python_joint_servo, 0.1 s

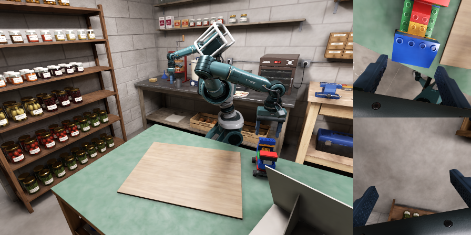R joints -21 131 27 110 -54 78 -146, 396 -309 218, 0 0 -100, 0 100 0, 110. L joints 154 51 41 111 59 72 -94, -161 529 166, 2 0 -100, 98 -19 1, 73. Torso joints 361. Base. Camera 136 1304 597, 13 -90 -41, -99 -13 -5
right.servo_j([-0.361, 2.278, 0.475, 1.924, -0.944, 1.370, -2.556])
right.gripper.move(0.110)
left.servo_j([2.683, 0.884, 0.719, 1.937, 1.035, 1.261, -1.645])
left.gripper.move(0.073)
torso.move(0.361)
base.move(0.000, 0.000, 0.000)

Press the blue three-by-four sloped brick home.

left.servo_j([2.683, 0.884, 0.720, 1.935, 1.033, 1.261, -1.643])
